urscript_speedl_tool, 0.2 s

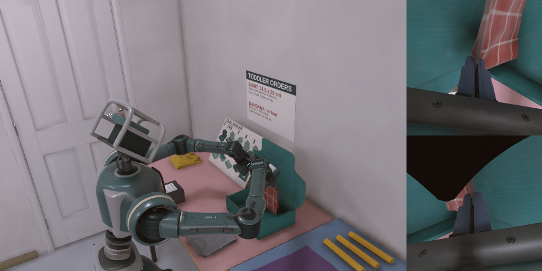R 249 854 1317, 35 77 53, 73 -59 36, 3. L 195 857 1420, 52 81 26, -72 58 -38, 2. Base. Camera 1055, -3 41 91, 100 8 0

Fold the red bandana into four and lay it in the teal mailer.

speedl(in_tool([-0.024, -0.014, 0.071, -0.21, -0.02, -0.10]), a=5) # right
rq_move(255) # right
speedl(in_tool([0.003, 0.017, 0.074, 0.20, 0.02, 0.00]), a=5) # left
rq_move(255) # left
set_base([0.000, 0.000, 0.00])
